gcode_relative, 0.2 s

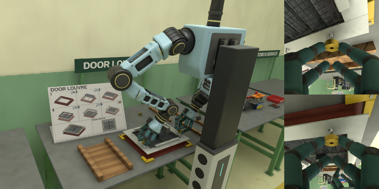R 109 50 81, 12 53 -84, -97 23 0, 19, tips 18 -18 131, 19 18 131, -19 9 128, -19 -9 128. L 123 305 81, 26 48 -84, -88 47 0, 19, tips 18 18 131, 19 -17 131, -19 -11 129, -19 10 128. Base. Camera -606 924 685, 73 -59 -35, -60 -79 9

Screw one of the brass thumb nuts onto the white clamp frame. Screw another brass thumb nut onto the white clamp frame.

T1 G91 G1 X-0.1 Y0.2 Z-4.3 A0.0 B0.0 C0.0 S3.8
T2 G91 G1 X0.1 Y-0.7 Z-4.3 A0.0 B0.0 C0.0 S3.9
